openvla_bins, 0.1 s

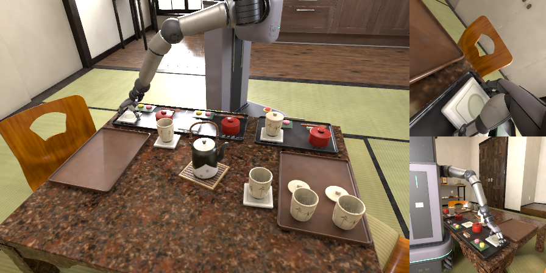R -371 -93 1267, 3 81 58, -97 -12 22, 81, tips 13 -12 103, 17 92 103, 4 91 105, -11 91 102. Base. Camera 996, -3 -81 -58

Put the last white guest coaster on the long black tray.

128 128 128 128 128 128 255 129 122 127 128 135 126 128 132 127 128 132 128 128 128 128
